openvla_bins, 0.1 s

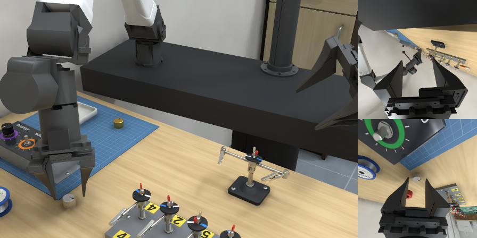R -177 117 682, 7 99 13, 98 -9 19, 42. L 232 -21 741, -89 42 17, 32 85 -42, 75. Camera 478, 0 -86 -52

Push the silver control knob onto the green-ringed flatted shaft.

128 130 129 128 128 128 143 128 128 128 128 128 128 255
